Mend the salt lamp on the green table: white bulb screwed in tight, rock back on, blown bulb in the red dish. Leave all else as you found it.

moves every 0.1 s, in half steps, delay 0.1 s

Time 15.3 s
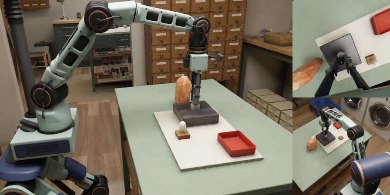C522 R542596491500600499507499400022e457515476

R500500500502492499500
hold
hold
R500500500500502500510
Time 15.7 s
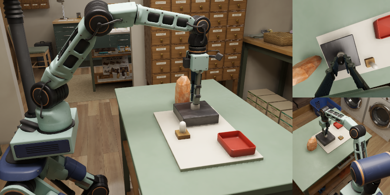C522 R542596491500600500514500401021e457517471

R500500500500510500500
R500500500502548501500
R500500500502588501500
R500500500500606500500
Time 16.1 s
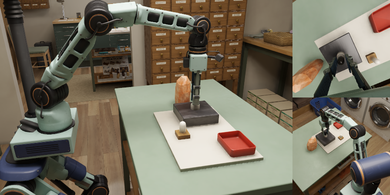C522 R542596490500600500489500401032e457516471

R500500500498610501500
R500500500499612502500
R500500500501612502500
R500500500500612500500
